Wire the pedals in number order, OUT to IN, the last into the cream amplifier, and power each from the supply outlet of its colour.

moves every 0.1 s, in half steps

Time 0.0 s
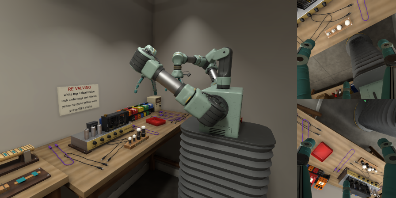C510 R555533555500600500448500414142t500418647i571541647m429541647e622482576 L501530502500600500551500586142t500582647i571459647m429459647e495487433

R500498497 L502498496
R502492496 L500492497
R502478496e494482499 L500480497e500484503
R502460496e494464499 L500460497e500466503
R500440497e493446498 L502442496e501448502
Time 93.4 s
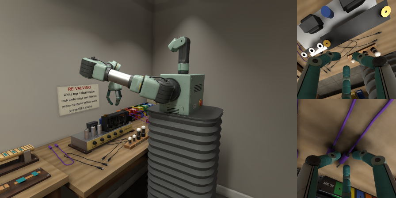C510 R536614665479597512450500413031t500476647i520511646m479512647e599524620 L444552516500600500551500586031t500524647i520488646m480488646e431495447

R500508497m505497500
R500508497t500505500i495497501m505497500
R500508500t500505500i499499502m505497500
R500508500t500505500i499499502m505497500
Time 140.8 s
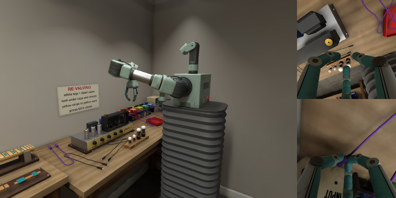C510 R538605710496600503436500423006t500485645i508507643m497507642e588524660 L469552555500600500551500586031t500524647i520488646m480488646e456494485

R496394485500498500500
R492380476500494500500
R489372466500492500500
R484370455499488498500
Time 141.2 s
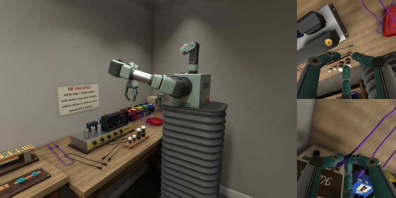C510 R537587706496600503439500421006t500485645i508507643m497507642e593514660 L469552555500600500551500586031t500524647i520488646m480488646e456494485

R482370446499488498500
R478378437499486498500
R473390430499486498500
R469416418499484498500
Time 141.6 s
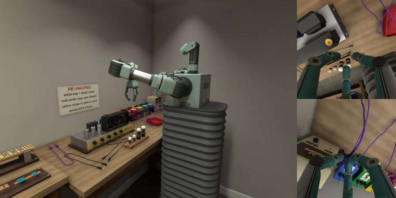C510 R533568697496600503445500416006t500485645i508507643m497507642e596503659 L469552555500600500551500586031t500524647i520488646m480488646e456494485

R464446409499484498500
R460486400499484498500
R458520394499484498500
R456550391499484498500
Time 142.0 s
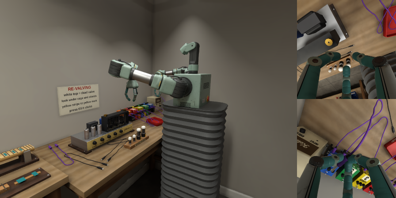C510 R526566681497600502453500412006t500485645i508507643m497507642e596499658 L469552555500600500551500586031t500524647i520488646m480488646e456494485

R457570390500486500500
R457578392500486500500
R458580394498486501500
R458580404497486500500
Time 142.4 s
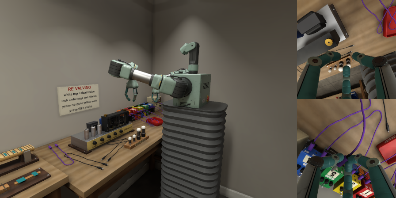C510 R519579664497600502460500408006t500485645i508507643m497507642e591503658 L469552555500600500551500586031t500524647i520488646m480488646e456494486

R459576418498488501500
R458572441500490500500
R461564464
R465554486
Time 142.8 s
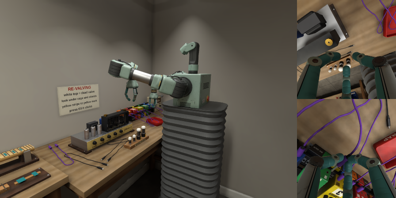C510 R512591655498600501465500406006t500485645i508507643m497507642e582509658 L469552555500600500551500586031t500524647i520488646m480488646e456494486

R470542503498498501500
R479530508
R486520508
R494510505
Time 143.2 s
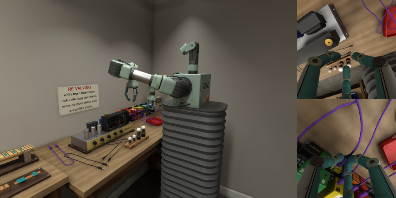C510 R509596656497600500466499406006t500485645i508507643m497507642e578513657 L469552555500600500551500586031t500524647i520488646m480488646e456494485

hold
hold
hold
R497498500
R492498503
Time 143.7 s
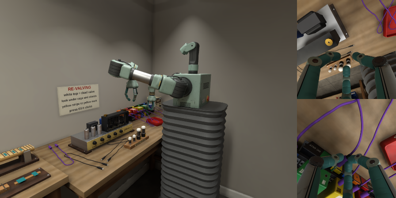C510 R508597657497600500466499406006t500485645i508507643m497507642e577514657 L469552555500600500551500586031t500524647i520488646m480488646e456494485

R485496506
R478496511503500500500
R477494512
R480496513
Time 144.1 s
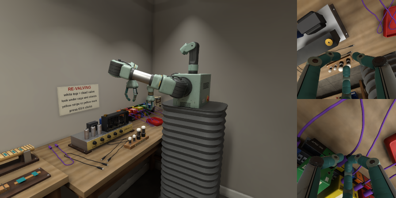C510 R505597659497600501466500406006t500485645i508507643m497507642e574514656 L469552555500600500551500586031t500524647i520488646m480488646e456494485

R483496510
R486496508
R489496506
R492496503
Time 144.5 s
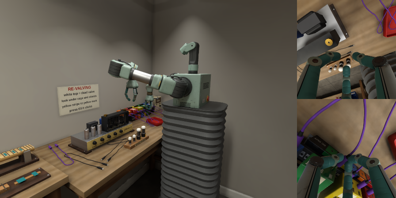C510 R502597661497600502466500406006t500485645i508507643m497507642e571515655 L469552555500600500551500586031t500524647i520488646m480488646e456494485

hold
hold
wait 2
R496496501
R489496506
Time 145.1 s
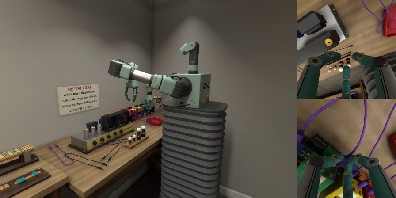C510 R502597661497600502466500406006t500485645i508507643m497507642e571515655 L469552555500600500551500586031t500524647i520488646m480488646e456494485

R483496510
R480496513
R476496515t500528482i472481474m524481476
R475496514t500531479i469480469m527479471
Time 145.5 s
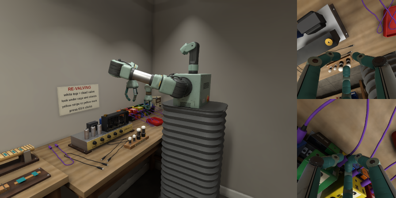C510 R499597663498600501465500406006t500485645i508507643m497507642e568516654 L470552554500600500551500586031t500524647i520488646m480488646e456494486

Rt500533476i466478464m529478466
Ri466478463
hold
hold
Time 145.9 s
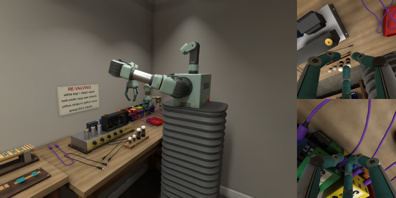C510 R497597664498600501465500406006t500485644i508507643m498507642e565516653 L470552555500600500551500586031t500524647i520488646m480488646e456494486

hold
hold
R491494504
R486494508
R483494508
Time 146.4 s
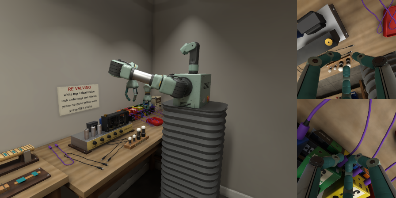C510 R497597664498600501465500406006t500485644i508507643m498508642e565516653 L470552555500600500551500586031t500524647i520488646m480488646e456494486

R483494508
hold
hold
R491494504
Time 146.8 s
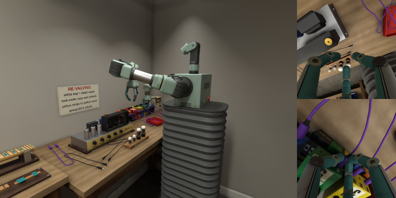C510 R497597664498600500465500406006t500486644i509508643m498508642e564517652 L470552554500600500551500586031t500524647i520488646m480488646e456495486

R497494500
R502494496
R505494494
R505494494501498502500
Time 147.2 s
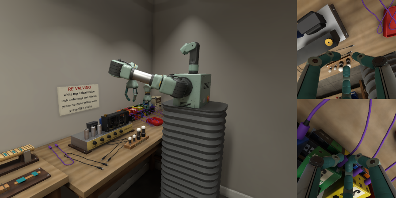C510 R497597664497600501465500406006t500485644i508507643m498507642e565516653 L469552555500600499551500586031t500524647i520488646m480488646e456495486

hold
hold
hold
Rt500533476i467478465m529478465
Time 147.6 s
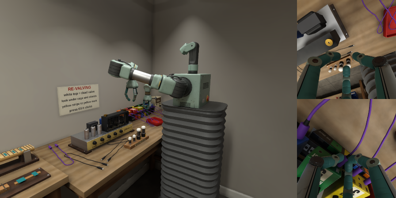C510 R497597664497600501466500406006t500485644i508507643m497507642e566516654 L469552555500600500551500586031t500524647i520488646m480488646e456494485

hold
Rt500518490i480487485m517487485 L498498491500498500500
R502496496t500499500i499500500m501500500 L493498480500494500500
R500498497t500499500i501501500m499501500 L482500459500488500500
R500498497t500498500i502501500m498501500 L468500437500480500500
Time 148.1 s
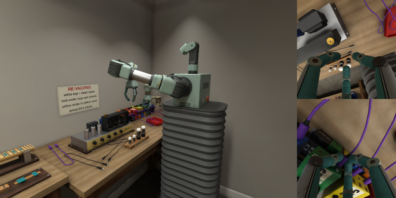C510 R497597664496600501466500406009t500483645i509508644m496508643e566516654 L468552552500600500549500587031t500524647i520488646m480488646e456495483

Rt500498499i502501499m498502499 L454502412500472500500
R502496496m498501500 L441504392500466500500
R502492496t500495501i505502501m490504502 L434504379500462500500
R504488495t500497501i507502502m484505504 L430506373500460500500
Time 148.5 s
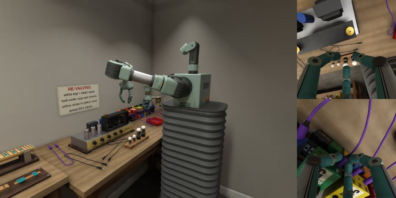C510 R497597664496600501466500406014t500480645i512510644m495508642e567516654 L460553537500600500533500594031t500524647i520488646m480488646e456497467

R505484494t500497502i508502503m481506505 L430504370500458500500
R508476491t500498501m480506505 L429504368500458500500
R514466485i504501501m482507504 L429504368500458500500
R522452479m486508503 L429504368500458500500
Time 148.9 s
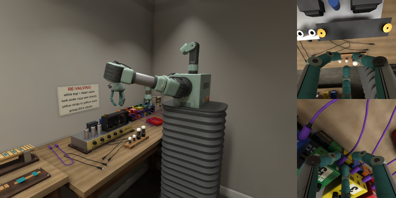C510 R499594663496600501465500406031t500477646i519511646m477509646e568514654 L448554516501600500510500599031t500524647i520488646m480488646e460500446

R532436473t500499500 L429506368498458501500
R543422470m501502501 L432506369498458501500
R548416471m508498499 L431510372498458501500
R545418474m510496499 L434516375498458501500
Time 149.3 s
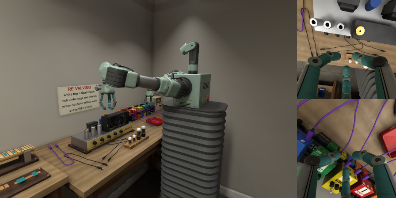C510 R504583659496600502466500406037t500476646i520512646m472515648e575507656 L436556495501600500486500599031t500524647i520488646m480488646e467504431

R539430478m507497499 L435524376498458501500
R528446484 L433534378498458501500
R519464488 L433542378498456501500
L434548379498456501500
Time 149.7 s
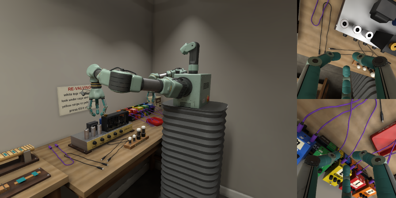C510 R509573656496600502466500406032t500476646i520512646m479512647e581501656 L425561475501600500463500593031t500524647i520488646m480488646e472510422

R506490498 L437556382498456501500
L440564387500456503500
L445574394500456503500
L448584401500456503500
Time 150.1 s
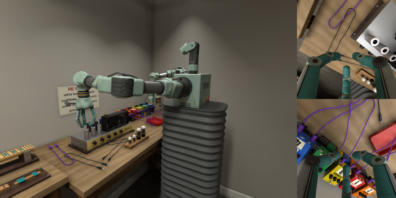C510 R509572656497600501466500406032t500476646i520512646m479512647e581501656 L414571456500600500441500581031t500524647i520488646m480488646e475515418

L452590409498458501500
L456594418498462501500
L464590432498468501500
L473578448500474503500
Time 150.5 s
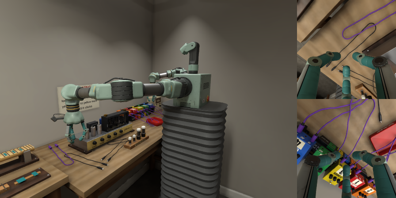C510 R509572656497600501466500406032t500476646i520512646m479512647e581501656 L406587442501600500424500566031t500524647i520488646m480488646e473519420

L484560465500482503500
L492542479
R504498499 L500524490500494500500
hold
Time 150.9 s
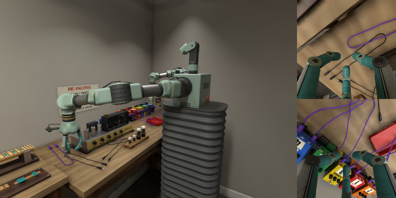C510 R509572656497600501466500406032t500476646i520512646m479512647e581501656 L404596437500600500419500559031t500524647i520488646m480488646e472522421

hold
hold
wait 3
R505498504 L504494505
R505500504
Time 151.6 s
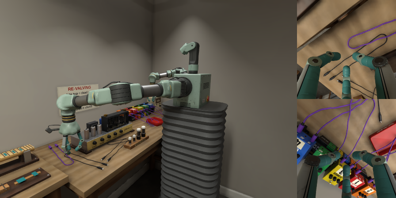C510 R509572656497600501466500406032t500476646i520512646m479512647e581501656 L404596437500600500419500559031t500524647i520488646m480488646e472522422

hold
hold
L504496502
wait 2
L503510500t500494500i496502500m504502500
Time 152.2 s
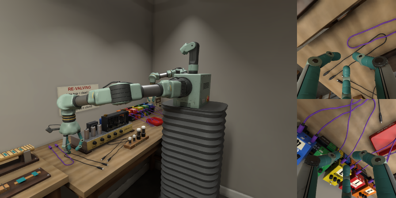C510 R509572656497600501466500406032t500476646i520512646m479512647e581501656 L404596437500600500419500559031t500524647i520488646m480488646e472522422

L500528503
L499552506i496502500m504502500
L498568507t500496498i496503498m504503498
L498570504t500499500i499501500m501501500
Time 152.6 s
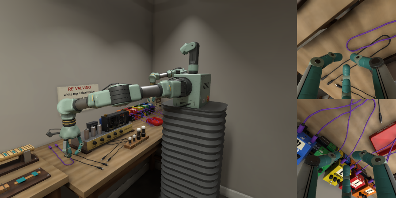C510 R510572656497600501466500406032t500476646i520512646m479512647e581501656 L403603438501600500419500559020t500518646i516491646m484491646e470525424

L500564503
L501550502t500501501
L503538500t500501500
L504524502
